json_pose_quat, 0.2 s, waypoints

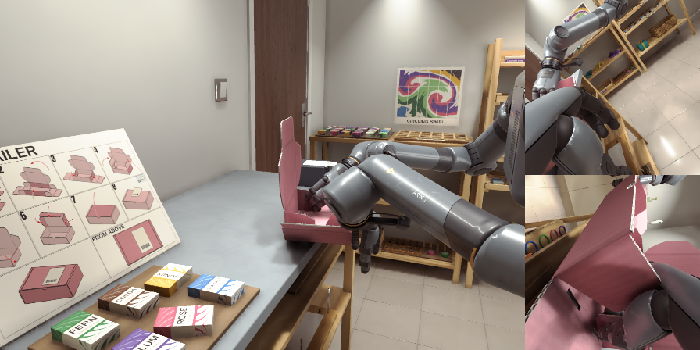R 572 -85 886, 68 19 -70, -12 98 16, 0, tips 16 35 124, 24 48 123, 6 50 122, -13 52 120. L 366 166 880, 1 -21 -98, -7 98 -21, 48, tips 17 -14 124, 26 -79 125, 6 -79 125, -15 -79 121. Base. Camera 209 938 1240, 45 -86 -24, -89 -46 -1
{"right": {"position": [0.572, -0.085, 0.886], "rotation": [0.373, -0.025, 0.923, 0.095], "gripper": 0.000, "thumb": [0.016, 0.035, 0.124], "index": [0.024, 0.048, 0.123], "middle": [0.006, 0.050, 0.122], "ring": [-0.013, 0.052, 0.120]}, "left": {"position": [0.366, 0.166, 0.880], "rotation": [0.002, -0.038, 0.994, -0.104], "gripper": 0.048, "thumb": [0.017, -0.014, 0.124], "index": [0.026, -0.079, 0.125], "middle": [0.006, -0.079, 0.125], "ring": [-0.015, -0.079, 0.121]}, "base": [0.000, 0.000, 0.000]}

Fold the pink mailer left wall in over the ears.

{"right": {"position": [0.572, -0.088, 0.881], "rotation": [0.378, -0.016, 0.921, 0.093], "thumb": [0.025, 0.059, 0.115], "index": [0.023, 0.038, 0.118], "middle": [0.006, 0.044, 0.118], "ring": [-0.013, 0.050, 0.119]}, "left": {"position": [0.380, 0.176, 0.880], "rotation": [0.001, -0.029, 0.994, -0.104], "thumb": [0.017, -0.015, 0.123], "index": [0.027, -0.078, 0.125], "ring": [-0.016, -0.079, 0.121]}, "base": [0.000, 0.000, 0.001]}
